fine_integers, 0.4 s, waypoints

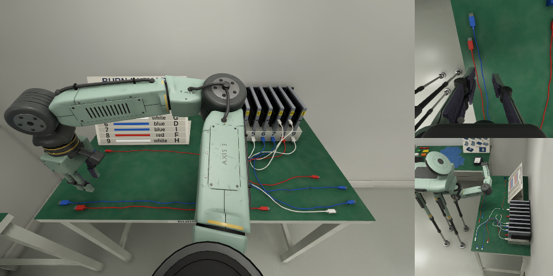R 505 349 929, 2 10 -99, 99 -15 0, 33. Base. Head 0 43. Camera 239 0 1353, 73 0 -69, 0 -100 0
50520,34940,92928,-23294,-20041,-1295,3288,0,0,0,16,7591

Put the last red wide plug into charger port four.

48198,41104,87681,-21809,-21385,-1516,3288,-10,-29,-2,20,7591
